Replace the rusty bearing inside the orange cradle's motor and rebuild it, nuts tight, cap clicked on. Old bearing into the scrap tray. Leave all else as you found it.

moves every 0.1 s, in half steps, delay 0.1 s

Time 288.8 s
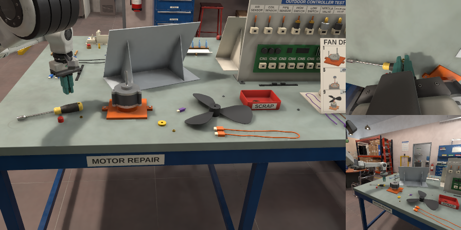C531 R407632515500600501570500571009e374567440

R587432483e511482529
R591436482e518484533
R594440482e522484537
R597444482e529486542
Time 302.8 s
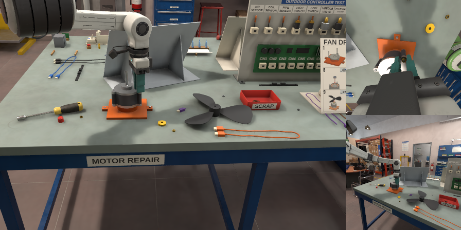C531 R474625503500600500555500417019e400555468

R500498500500390500500
R500500500500390500500e500522492
R500500500500390500500
R500500500500390500500
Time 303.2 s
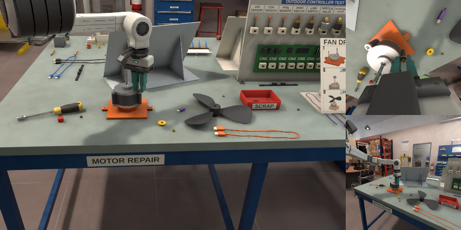C531 R474625503500600500596500472019e400559467

R499500499499390499500e503526489
R500500500500390500500
R500498500500390500500
R501500499500390500500e506530489
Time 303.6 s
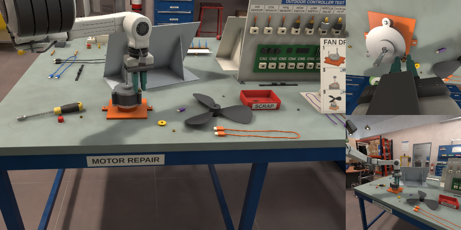C531 R474625503500600500586500550019e401564464

R500500500500390500500
R500500500500390500500e509528489
R500498500500398500500
R500498500500434500500
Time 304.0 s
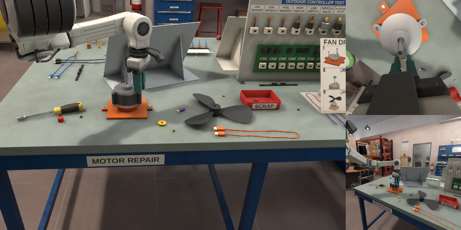C531 R474625503500600500514500599019e403572461

hold
R500500500500496500500
hold
R499500499500500500481
hold
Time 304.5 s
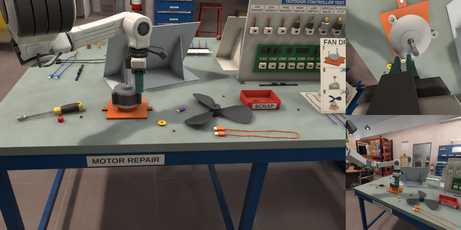C531 R474625503500600500494500600019e403574460

hold
hold
hold
hold
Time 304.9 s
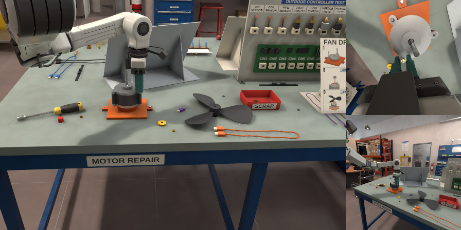C531 R474625503500600500494500600010e403574460

hold
hold
R500498500500508500500
R501498501500546500500e496482510
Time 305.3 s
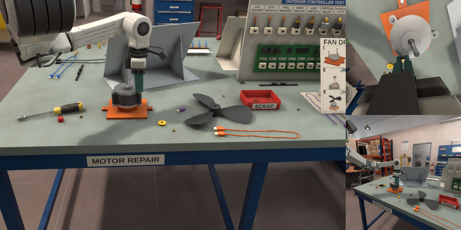C531 R474625503500600500494500600009e403574460

R501498501500586500500
R500500500500606500500e490464515
R500500500501610499500
R500500500501610499500
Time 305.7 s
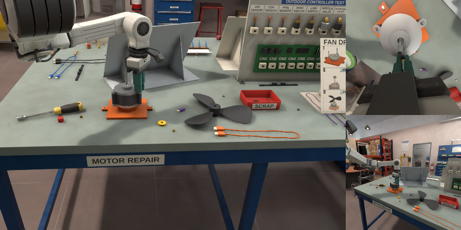C531 R474625503500600500553500585009e401567463

R500500500500610500500e495470513
R500500500500610500500
R500500500501610501500e497466514
R500500500503610500500
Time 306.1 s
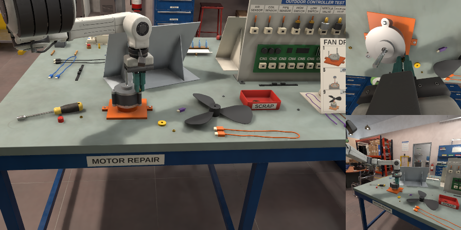C531 R474625503500600500598500520009e400561466

R500500500500610500500
R500500500500610500500e501474510
R500500500500610500500
R500500500501610499500
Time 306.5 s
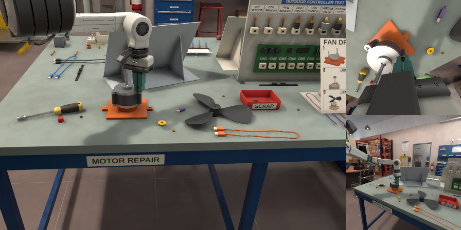C531 R474625503500600500582500443009e400556468

R500500500501610499500e500476508
R500500500501610499500
R500500500501610501500
R500500500501610501500e501478507
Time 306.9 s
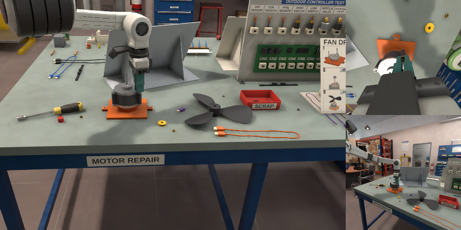C531 R474625503500600500516500401009e400551469

R500500500500610500500
R500500500500610500500
R500500500501610499500e503482506
R500500500501610499500
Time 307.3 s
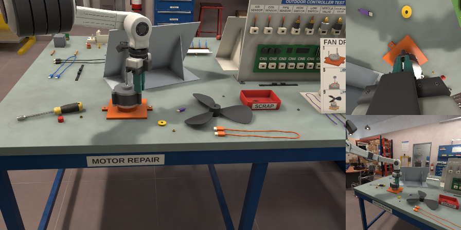C531 R474625503500600500440500420009e400547470

R500500500500610500500
R500500500500610500500e501486504
R500500500500610500500
R500500500501610499500e501482504
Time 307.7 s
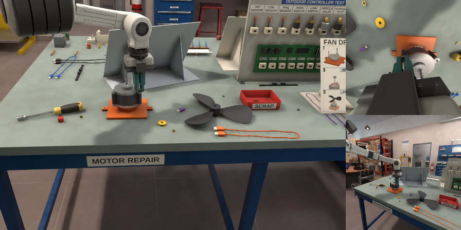C531 R474625503500600499401500488009e401544471

R500500500501602499510
R500500500500566500500
R500500500500526500500
hold
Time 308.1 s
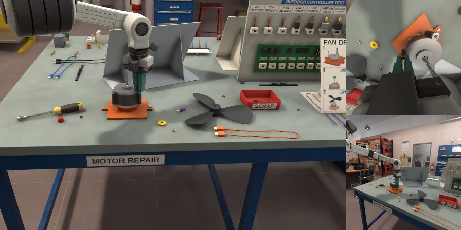C531 R474625503500600500410500544011e401542472

R501498499500492500500
R501498499500454500500
R500500500500414500500e497508497
R500500500500394500500
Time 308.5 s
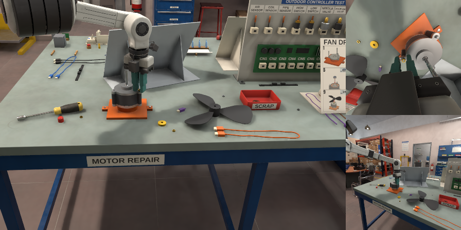C531 R474625503500600500403500525019e401544471

R500500500500390500500
R500500500500390500500e500514497
R500498500500390500500
R500498500499390501500
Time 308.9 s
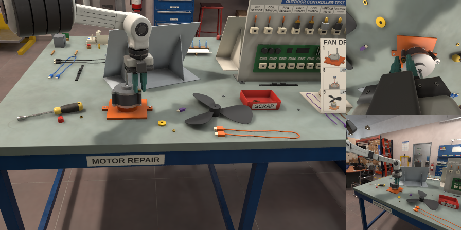C531 R474625503501600500410500457019e400546471

R499500499499390501500e499514496
R500500500500390500500
R500498500500390500500e499514496
R501500499500390500500
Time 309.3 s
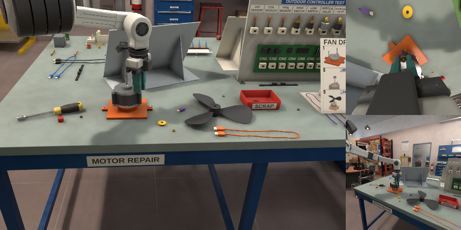C531 R474625503500600500478500402019e400550469

R501500499499390501500
R500500500499390501500e500518494
R500500500500390500500
R500498500500390500500e499518493
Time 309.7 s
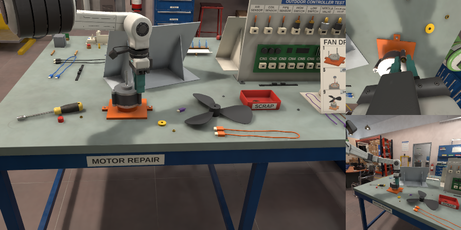C531 R474625503500600500555500417019e400554468

R500500500500390500500
R500500500500390500500
R501500499500390500500e503524492
R500498500500390500500
